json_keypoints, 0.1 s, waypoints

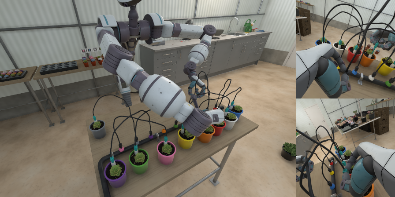R 785 100 162, -68 39 -62, 50 87 0, 0, tips 25 43 134, 27 72 135, 9 56 78. L 580 221 120, 33 -62 -71, -88 -47 0, 0, tips 25 -44 133, 28 -72 136, 9 -56 79. Base. Camera 1145 -427 637, -75 37 -54, 46 89 -3
{"right": {"points": [866.9, 52.3, 235.5, 780.0, 90.9, 161.5, 790.1, 108.4, 161.6], "thumb": [24.9, 43.1, 133.8], "index": [27.0, 71.8, 135.1], "middle": [8.9, 55.6, 78.4]}, "left": {"points": [540.2, 295.3, 204.6, 571.1, 215.8, 119.5, 588.8, 225.2, 119.6], "thumb": [24.7, -43.9, 133.0], "index": [27.8, -72.2, 135.9], "middle": [8.8, -55.8, 78.7]}, "base": [0.0, 0.0, 0.000]}

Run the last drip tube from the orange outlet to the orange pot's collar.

{"right": {"points": [866.7, 52.5, 236.0, 779.7, 91.0, 162.1, 789.9, 108.7, 162.2], "thumb": [28.3, 57.6, 126.8], "index": [29.4, 60.3, 128.6], "middle": [8.9, 56.4, 77.1]}, "left": {"points": [540.4, 295.1, 204.7, 571.1, 215.8, 119.4, 589.2, 225.4, 119.4], "thumb": [26.6, -55.1, 127.6], "index": [29.4, -59.1, 127.8], "middle": [8.8, -55.4, 78.0]}, "base": [0.1, -0.3, 0.000]}
